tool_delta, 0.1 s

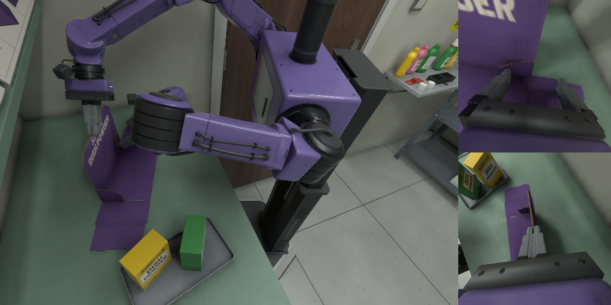R -304 441 453, 4 82 -57, -100 -1 -8, 2. L -284 576 585, -76 65 -6, -8 0 100, 94. Base. Camera 616, 7 74 67, 100 -10 0

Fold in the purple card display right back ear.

R495500506500499500498 L504498500500499500501 B500500500
